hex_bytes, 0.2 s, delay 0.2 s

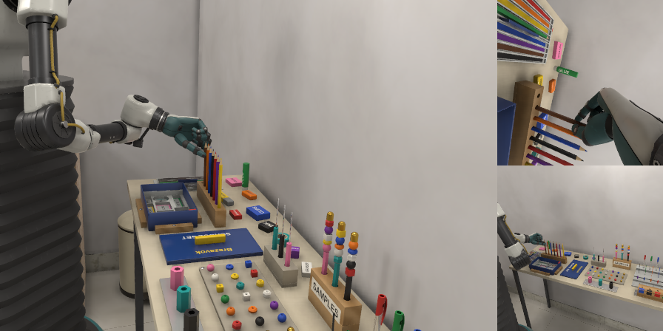R -101 352 1243, 66 46 -60, 67 1 74, 0, tips 15 38 124, 16 56 125, 6 43 72, -10 40 64, -21 39 57. Base. Camera 494, 2 29 96, 100 -5 0

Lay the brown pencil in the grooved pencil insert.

70E8727287CF8CC760FFF8008008008008008008008007F48017FF7EE7FC8017EC800800800
